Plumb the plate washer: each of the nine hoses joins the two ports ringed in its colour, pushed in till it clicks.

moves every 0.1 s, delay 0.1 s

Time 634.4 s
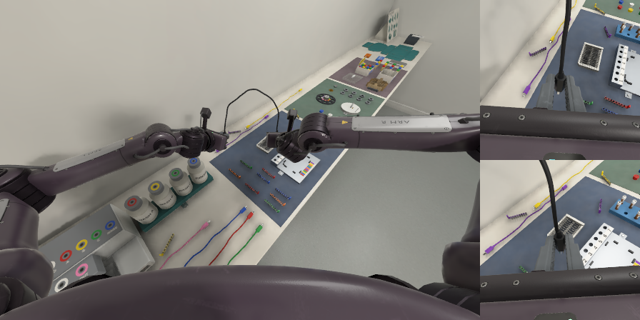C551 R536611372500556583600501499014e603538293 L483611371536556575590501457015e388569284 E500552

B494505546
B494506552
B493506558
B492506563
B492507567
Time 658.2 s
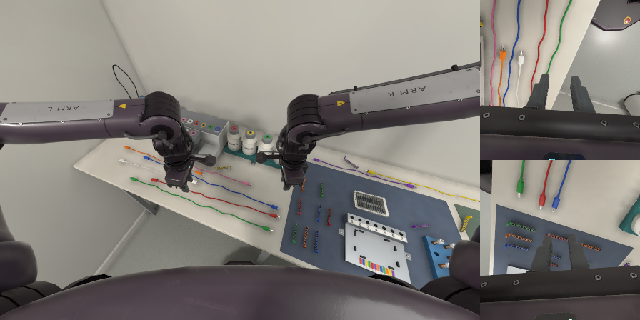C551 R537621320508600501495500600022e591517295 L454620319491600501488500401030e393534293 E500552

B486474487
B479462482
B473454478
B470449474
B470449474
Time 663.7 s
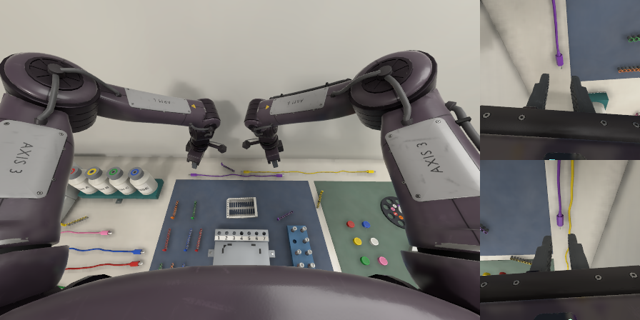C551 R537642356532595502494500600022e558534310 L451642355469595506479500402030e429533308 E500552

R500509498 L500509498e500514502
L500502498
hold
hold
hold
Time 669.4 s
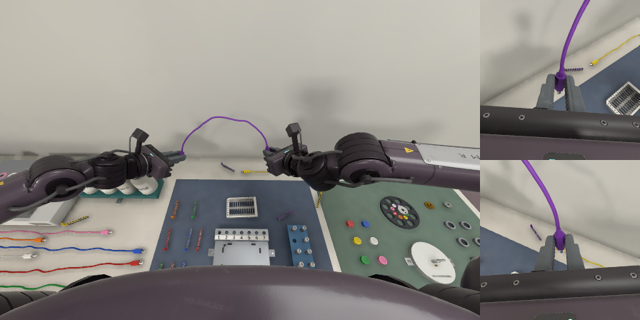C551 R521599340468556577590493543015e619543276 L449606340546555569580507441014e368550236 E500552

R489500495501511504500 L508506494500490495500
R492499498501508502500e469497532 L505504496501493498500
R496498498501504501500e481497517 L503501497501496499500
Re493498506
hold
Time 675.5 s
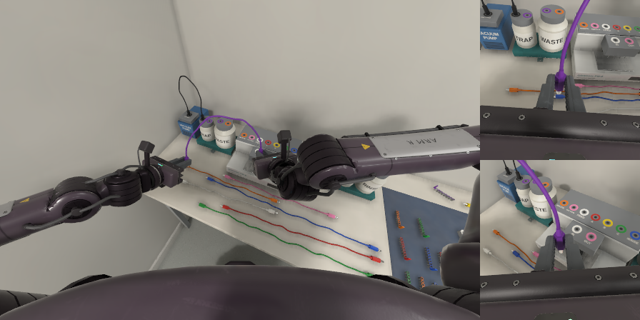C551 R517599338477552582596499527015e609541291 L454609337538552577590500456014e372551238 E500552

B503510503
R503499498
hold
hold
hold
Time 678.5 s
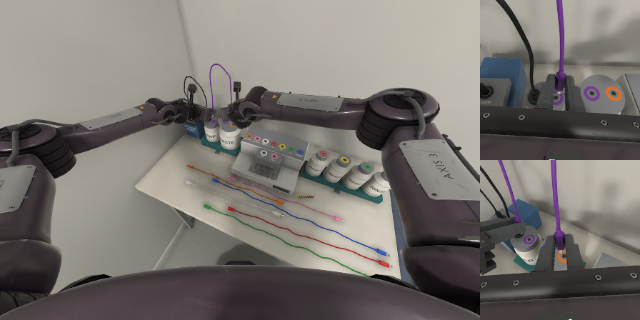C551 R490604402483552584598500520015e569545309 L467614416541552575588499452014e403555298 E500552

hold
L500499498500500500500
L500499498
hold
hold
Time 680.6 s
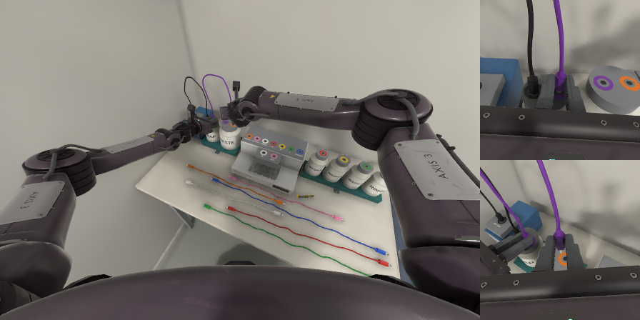C551 R490604404483552584598500520015e567545311 L466626417546532583588500452014e405570297 E500552

hold
L501510498497500502500
L500514498
L500517498497500502500
L500521497496500503500
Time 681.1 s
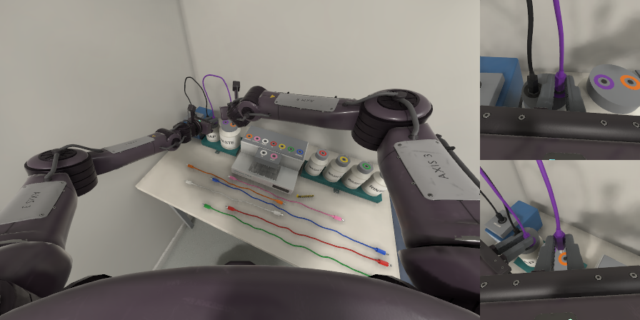C551 R490604404483552584598500520015e567546311 L466626418546532583588500452014e405570298 E500552

L500525497495500503500
L500527497494500503500
L500528497e509502505
hold
hold
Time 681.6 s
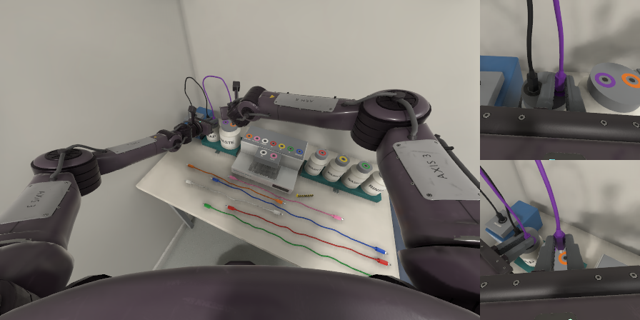C551 R490604405483551584598500520015e567546312 L466628419546532583588500452014e407571300 E500552

hold
hold
L500517497495500503500
L500510497496500502500
L501504498497500501500
L501499498499500501500
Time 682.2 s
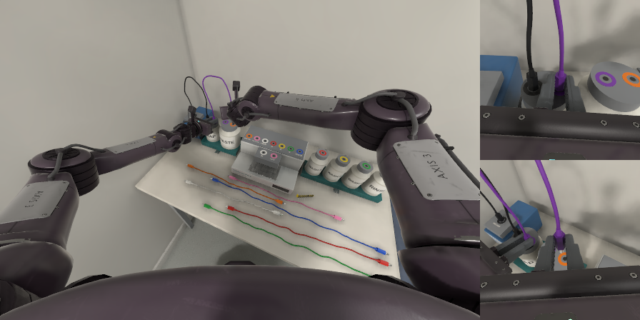C551 R490604405483552584598500520015e567546311 L466627417546532583588500452014e406570298 E500552

L501497498
hold
hold
hold
hold
L500498498500500500512
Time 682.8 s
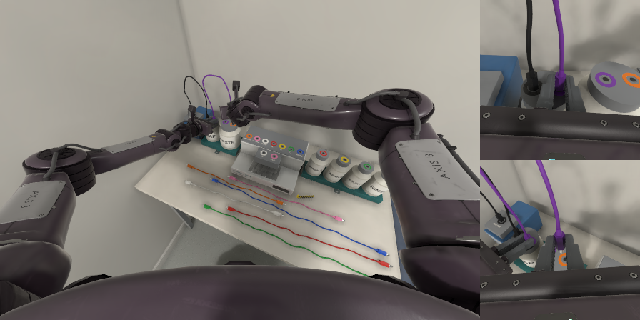C551 R490604403483552584598500520015e568545310 L466627416546533583587500452014e405570296 E500552

hold
hold
hold
hold
hold
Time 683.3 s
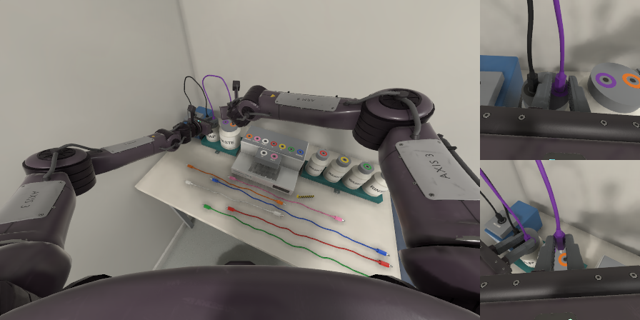C551 R490604403483552584598500520015e568545310 L466627416546532583587500452022e405570297 E500552

L501500497
L499498495
L497496491
L493492485
L490489480
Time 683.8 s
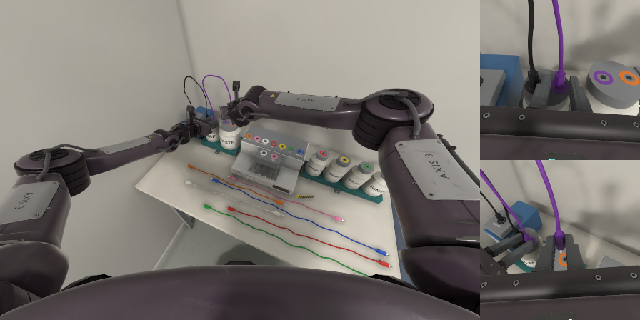C551 R490604403483552584598500520015e568545310 L465626414546533583588500452026e403569295 E500552

R499500499 L487486478
R495502502 L485485480
R488507506 L484485485e485490489
R482510509 L484486489e488489491
R483509508 L488489493
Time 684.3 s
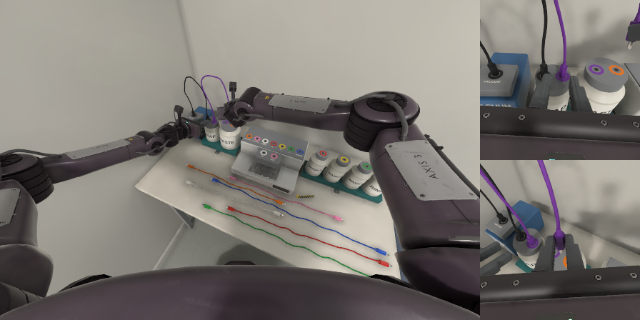C551 R486606406483552584598500520015e564547311 L457619405546533583588500452026e391564288 E500552

R488507505 L492493495
R495502502 L498496497500500500500
hold
hold
hold
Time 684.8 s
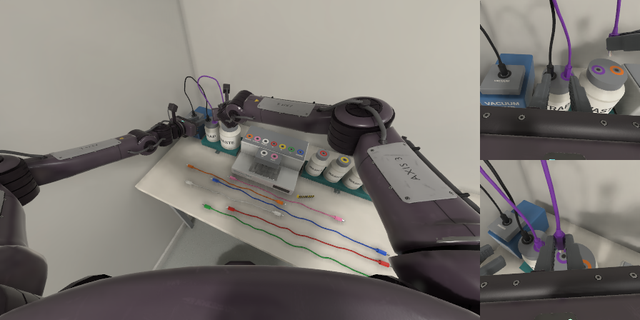C551 R481609408483552584598500520015e557550311 L454616403546533583588500452026e388561285 E500552

hold
hold
R501499498 L500499498
L500498497
hold
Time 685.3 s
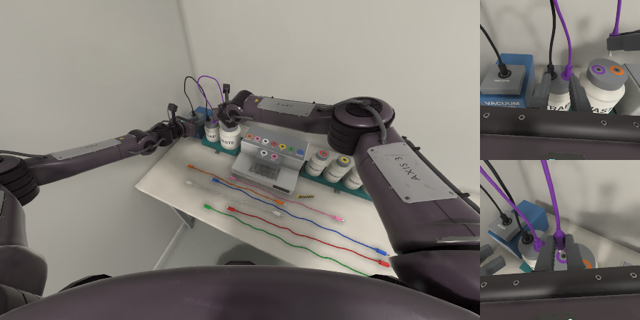C551 R481609408483552584598500520015e557550311 L454617403546533583588500452026e388561285 E500552

hold
R501499498
hold
R501502499502501501500
R501506500506501502500
R501513501510500502500
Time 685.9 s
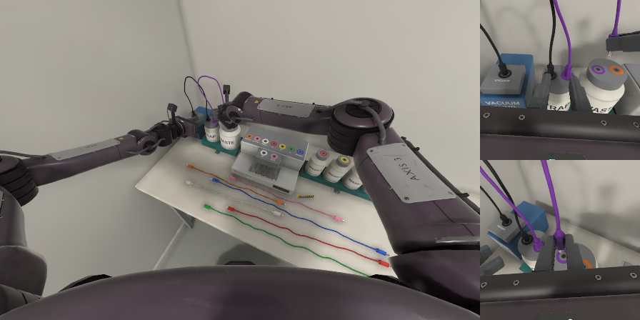C551 R481610408484550585598500519015e557550311 L453616403546533583588500452026e388561284 E500552

R502518502513500503500e493514499
R502518502512500503500e491513499
R502514500508500502500
R501511499504500501500
R501509498501500500500
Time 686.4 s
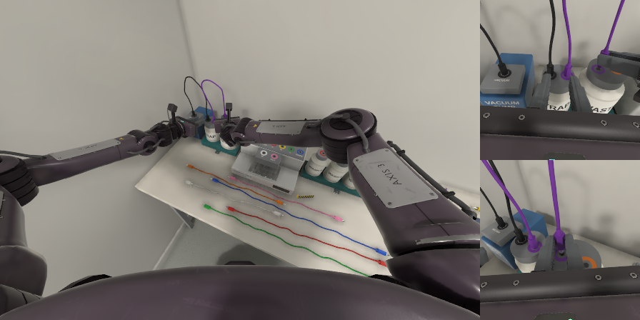C551 R481619410482533593598501519015e555556311 L454617403546533583588500452026e388561284 E500552

R501508498
R501507498
R501508498498499500500
hold
hold
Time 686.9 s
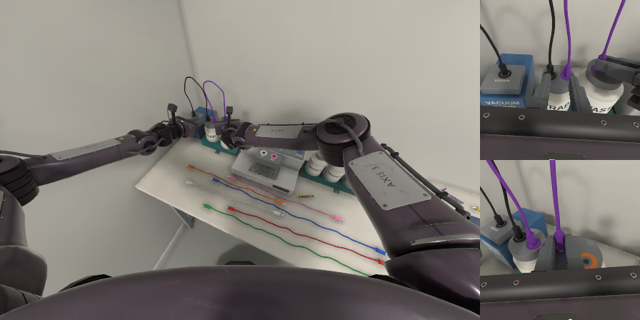C551 R481621410482532593598501519015e554558311 L453616403546533583588500452026e388561285 E500552

R501505498498500499500
hold
hold
R501509498
R501512497497500499500
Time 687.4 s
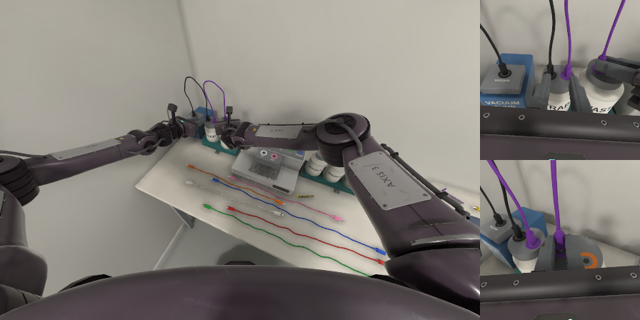C551 R481621410482532593598501519015e554558311 L453616403546533583588500452026e388561285 E500552

R501516497 L501500500
R501520497495499499500
R501523497
R501526497494499498500
hold
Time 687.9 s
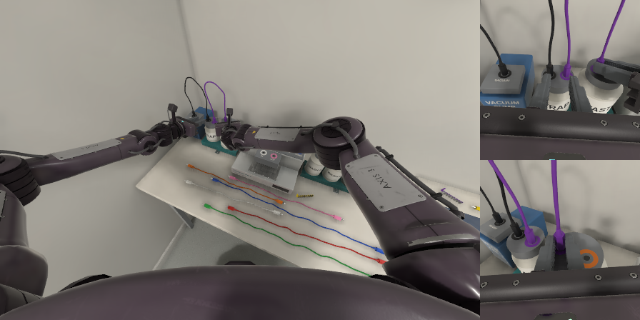C551 R481623412482531593598501518015e553561312 L453616404546532583588500452026e388562287 E500552

hold
hold
R501516497495499498500e496501500
R501510497496499498500
R501504497497499499500
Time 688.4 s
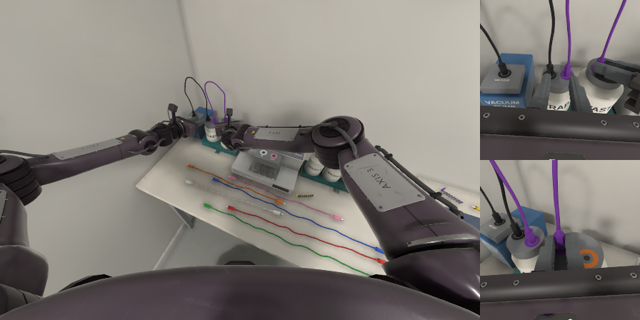C551 R481623411482531593598501518015e552560312 L453617404546533583588500452026e388562287 E500552

R501498498499499500500
R501497498
hold
hold
R501497498500500500500
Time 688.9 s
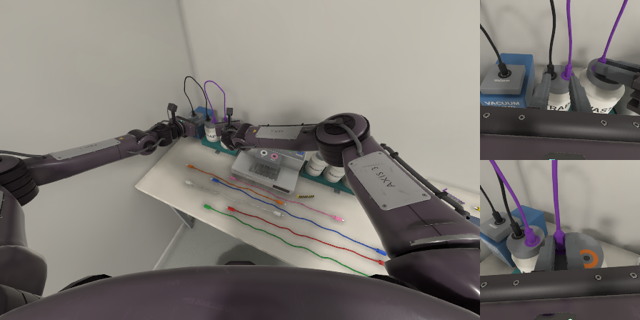C551 R481622410482532593598501519015e554558310 L454616403546533583588500452026e388561284 E500552

R501497498500500500512
hold
hold
hold
hold
R502499494
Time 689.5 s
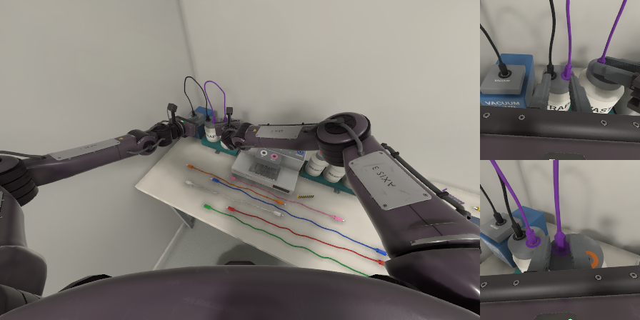C551 R481622410482532593598501519027e554558311 L454616403546533583588500452026e388561284 E500552

R503495487500500500496
R506490479
R508487472500500499500e518486501 L501498497501501501500
R510489470498498496500e518484500 L501498494502504504500
R511493472497496493500 L501499492503507507500
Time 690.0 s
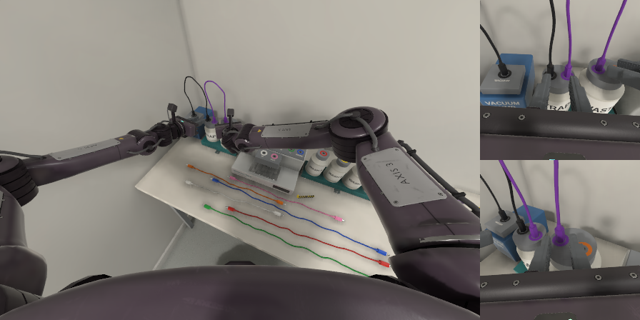C551 R483618401482533593598500519023e561554311 L454616403546533583587500451026e388561284 E500552

R513497476495494490500 L501500490504510510500
R515501477494493488500 L502501489505512512500
R516502478494492488500e516486497 L501500488505513513500
R515503478493492488500e514487496 L501500487504513514500
R516502478492493488500e513488496 L501500487503513514500
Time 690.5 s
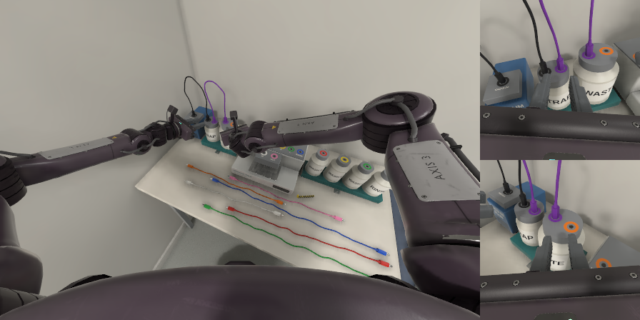C551 R490617388478544587594484532023e572545309 L454617398555536576574520436026e386558283 E500552

R516501477492493489500e512487496 L501500487503513514500
R516502477492493489500 L500501487503512515500
R516503477491493489500 L500501487502512515500
R515502478491493489500 L500501487501512515500
R516501478491493489500e505488496 L499501487500511515500
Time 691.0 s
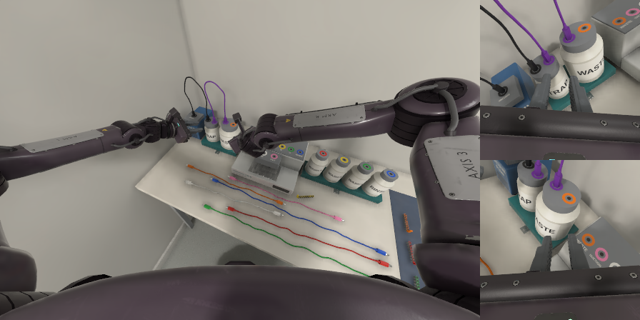C551 R497619378478560577584472546023e580539307 L453618392560547565552540424026e384551282 E500552

R516502477490493490500e504487496 L499502487500511516500e505484506
R516502476490494490500 L499502487499511516500e506483507
R517503476490494490500 L499503487499510516500e508484508
R517506477489494490500 L499506487498510516500
R517508477489494490500 L498508487498509517500
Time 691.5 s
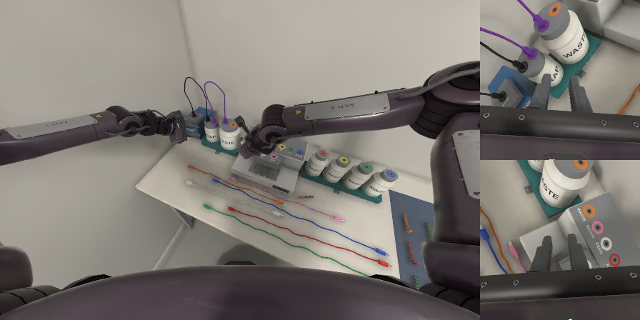C551 R505621365482576562571466562023e583532304 L452619386556564553521550416026e386543284 E500552

R516509477489495490500 L498508488498509517500e510493510
R516511476488495490500 L497512487497509517500
R516512476488495490500 L497513487496508517500
R517514476488496491500 L496514487496507518500
R517516476488496491500 L496516487496506518500e517498515
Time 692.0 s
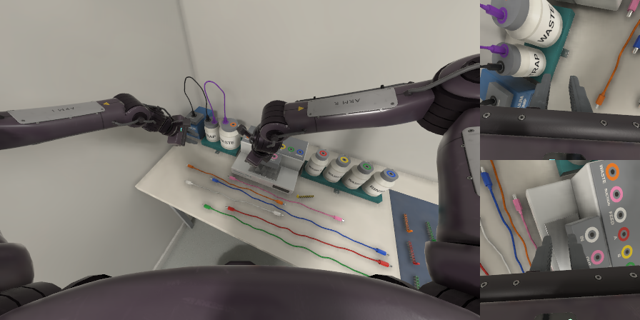C551 R515626352494591541556469577023e583529304 L450625378539583539487547413026e391537288 E500552

R518517475487496491500 L497516487495506518500e519500516
R517516475487497491500 L496517487495506517500
R517516476487497491500e489503505 L495516488495505518500
R517517476487497492500e488504505 L495517487495504518500e526505519
R517516476487498492500 L496516488495504518500e528508519
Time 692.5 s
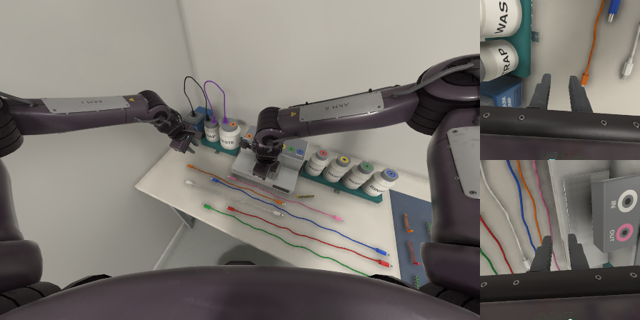C551 R524635339508598518546481587023e579531305 L447635372512595528464531412026e401535296 E500552

R516516477487499491500 L495517488494503518500
R514515480487499491500 L496514490494502518500
R512514484487499491500 L496514491495501518500e536511517
R509513488488500490500 L496513493498501517500e533517515
R506511491490500489500 L496512495500500516500e530515511
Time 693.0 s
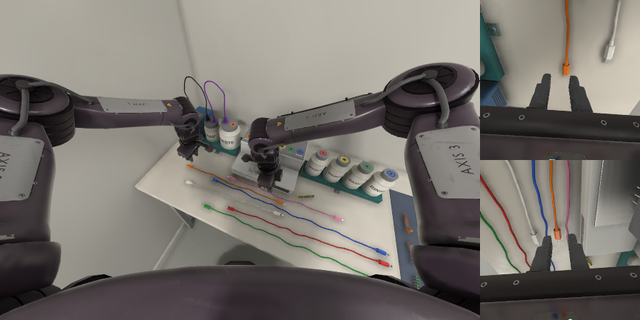C551 R531644328524597494541496591023e571535308 L445644367481596518453507412026e416538305 E500552

R503507494494500491500 L497508498502499512500e524513508
R502504496497501493500e476505503 L498504499503499507500e516508504
R502502498e484502501
R501500499499500499500 L500499498501500501500
hold
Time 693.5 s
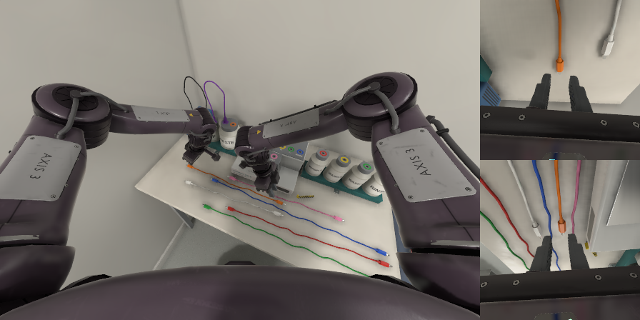C551 R534648325538591483542500591023e559539310 L443648366463591520453500412026e426543308 E500552

hold
R504504497 L498504501500499500500
R507509496 L495510502
R511516494 L491517504499497500500e502521502
R514521493501499500500 L488521506500496500500e503527501
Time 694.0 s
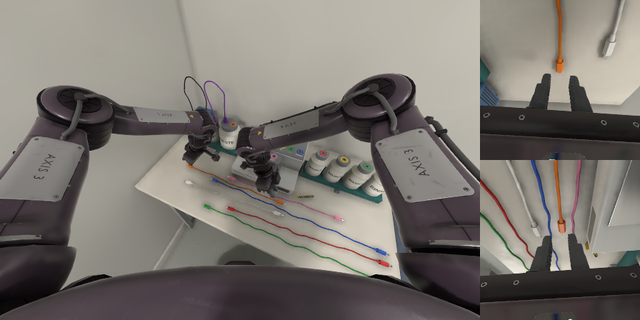C551 R535650325538591482542500591023e559540311 L442650367463591520453500412026e426544309 E500552

R515523494 L487523506500496500500e505527501
R513522494 L489522505500497500500e506526500
R509519495 L492519502e506522500
R505516497 L495515501e505517499
R503511498 L498511500
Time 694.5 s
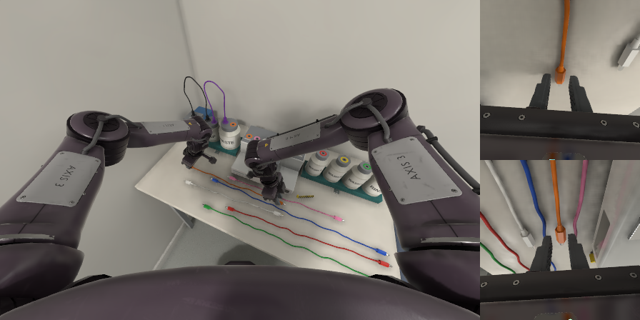C551 R541661322538591483541500591023e562547311 L436661370462591516459499409026e427557308 E500552

R502507498 L499507499
R501504498500500500500
hold
L500501499
R501504498499500500486 L500501499500499500482
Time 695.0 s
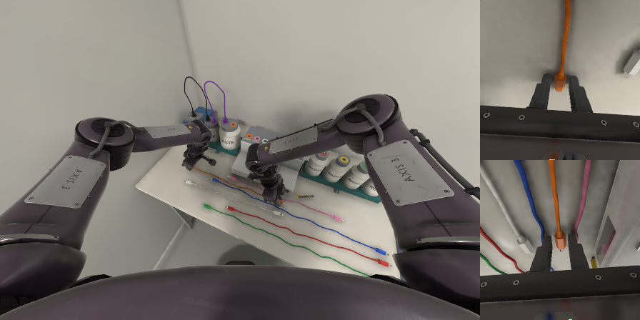C551 R542665323539591484541499591022e562549312 L435666371462591517459500409026e428560309 E500552

hold
hold
hold
hold
hold
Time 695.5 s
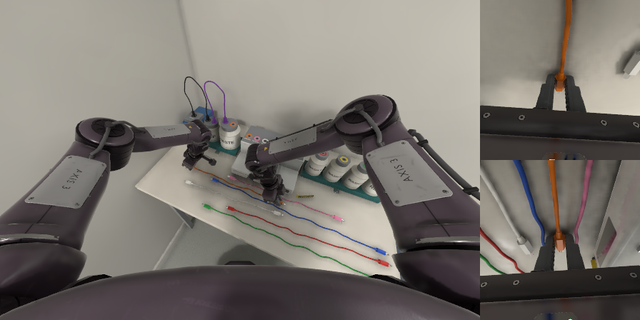C551 R542665323539591483541499591015e561549312 L435666371462591517459500409015e428560309 E500552

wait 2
R501499498 L500498498
R501494499 L500493498
R499485499501500501500 L502483498499500499500
R497476499502501503500 L503474497499500497500
R496467500503501505500 L504465496499499495500
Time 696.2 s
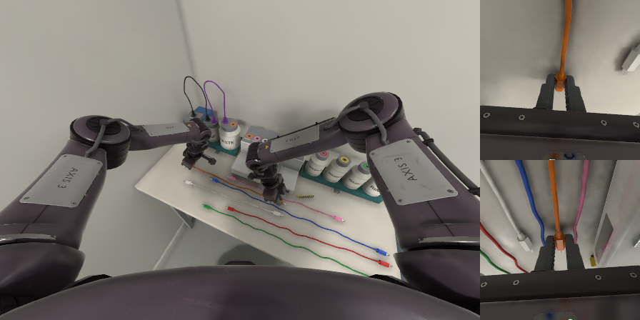C551 R542662322538591483541500591015e563547310 L436663370462591516459499409014e426558308 E500552

R495460502504502506500e520471494 L506458496499498492500
R495456503506502508500e525468490 L507454498499497489500
R495455504508503509500e531469486 L507454499499496487500
R496456505510504509500e533473483 L506455501500496485500
R498458507511504509500e532477481 L506456504502495484500e480479489
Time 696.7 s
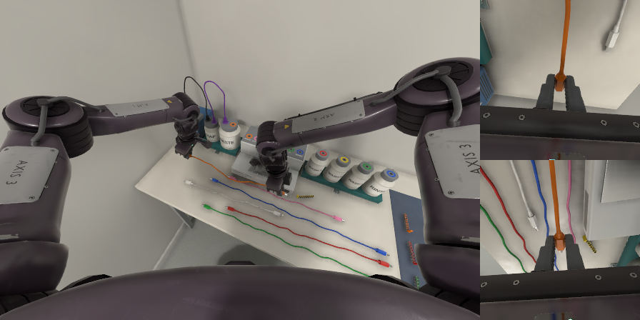C551 R539641324525596492544496589015e577531306 L439641370478596514464505407014e414545305 E500552

R499461509512505509500e531481479 L505459506503494484500e481481489
R500465510513505509500e529485479 L505463507503493484500e483489489
R500469512513506509500 L506468509504493483500
R499472513513506509500 L507471510504492484500
R497476515512506509500 L508475511503491484500
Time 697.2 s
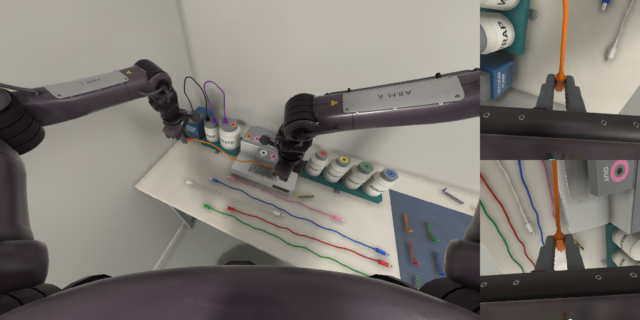C551 R538621330509599513555484582015e594521295 L442620374506598518478519404014e401537298 E500552

R496479516512507509500 L510479511503491484500
R495483518512508509500 L512483510503491484500
R493487519512508509500 L513486510503490485500
R492490520511508509500 L515490509502490485500
R492493520511508509500e504503498 L516492510502489485500
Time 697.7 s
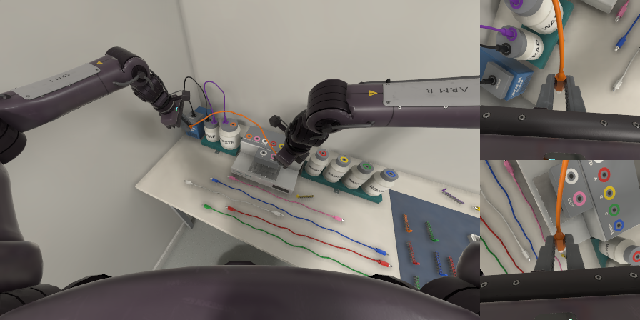C551 R536610340495593535568477569015e603521287 L447609380530591527503528404014e395539293 E500552

R491495521511509509500 L516495509502489485500
R490497521511509510500 L517497509502488486500
R489499521510509510500 L518498509501488486500
R489500521510509509500 L518498508500488486500
R488501521510510509500 L519499507500487487500
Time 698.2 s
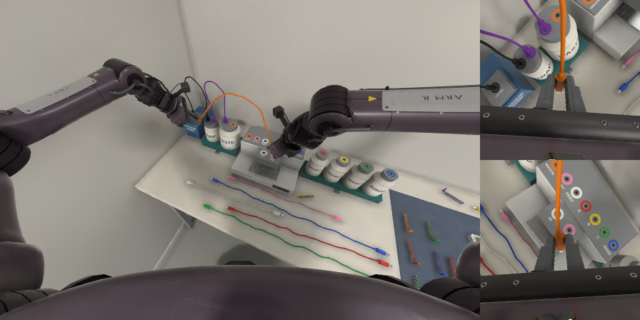C551 R530608352487583554583479552015e605525288 L456606386547580538531526408014e392547291 E500552

R487502520509510510500 L519499506500487487500
R486504520509510510500e490509512 L520499505499487487500
R486506519508510510500 L520499504499487487500
R484507519508511510500 L521498503499487488500
R483507520507511510500 L522499502498486489500
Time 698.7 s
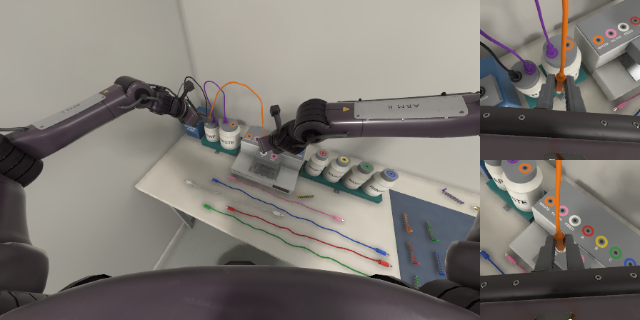C551 R523610364485570570594488532015e600530294 L467606390554568550558513419014e391555290 E500552

R483507523506510508500 L525500505498487491500
R484507527505509506500e473511518 L528501509499489494500
R486507531503507504500 L529502515499491496500
R488506534502505503500 L529503519500493497500
R492505533 L526504520500496499500
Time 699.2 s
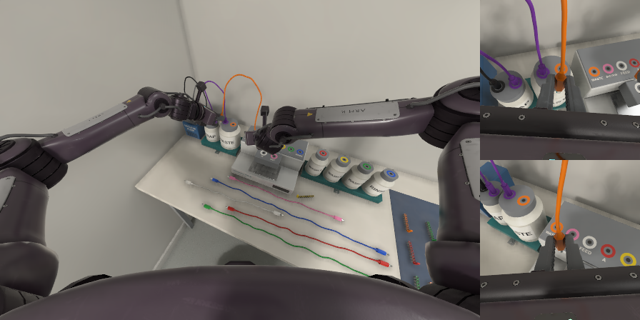C551 R514615379490561579599499513015e587537303 L481607395552561560575501434014e398560295 E500552

R495503528501501500500e482506507 L521504519500498500500
R498501520e486503505 L515502514
R499500512e491503503 L509500508
R499499504 L504499503
hold
